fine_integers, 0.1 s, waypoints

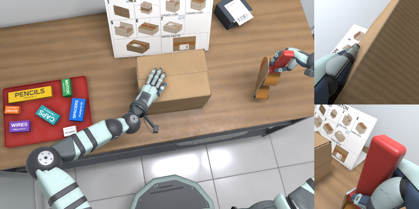R 540 -422 269, -11 54 -84, 99 11 -6, 15, tips 14 27 103, 19 53 104, 4 55 105, -10 50 101. L 560 3 146, 36 -24 -90, -74 52 -43, 24, tips 42 -89 62, 22 -120 81, 4 -129 86, -15 -121 81. Base. Camera 231 59 1222, 25 -5 -97, -18 -98 1
54020,-42230,26946,-17784,-19480,-4631,1470,1406,2682,10343,1908,5293,10429,351,5532,10481,-1004,4962,10122,56023,309,14567,-13273,25464,-5743,2355,4153,-8861,6236,2236,-12044,8137,354,-12908,8570,-1478,-12125,8110,0,0,0

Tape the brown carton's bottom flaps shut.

54771,-42570,27146,-19471,-17141,-5505,0,1224,4988,9245,1661,4020,9902,425,4410,10060,-1032,4655,9990,55868,719,13230,-13514,25712,-5014,906,4051,-8841,6365,2172,-11396,8776,254,-12206,9264,-1478,-12225,8110,-7,-21,-2
